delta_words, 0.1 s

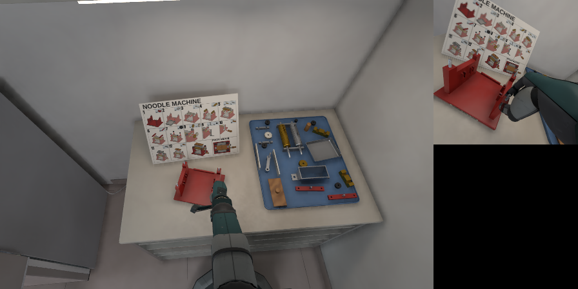R -12 905 322, -23 97 7, 25 -2 97, 0, tips 14 44 121, 14 74 126, 6 45 63. Base. Camera 1012, 0 85 53, 100 0 0

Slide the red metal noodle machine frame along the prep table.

R left 9 down 1 near 18 cw 4 tipleft 4 close 1t505525484i510448476m500500500 B500500500
